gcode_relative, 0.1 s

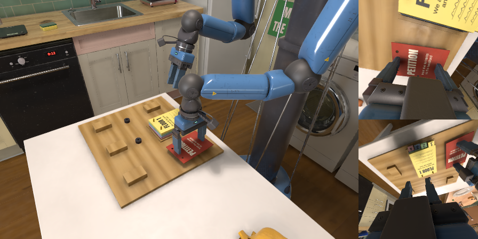R 366 -182 174, 39 4 -92, 11 99 9, 37. L 428 6 47, 0 0 -100, -100 -4 0, 94. Base. Camera 789 473 612, -44 -65 -62, -82 57 -1

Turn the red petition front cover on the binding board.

T2 G91 G1 X0.0 Y0.0 Z8.7
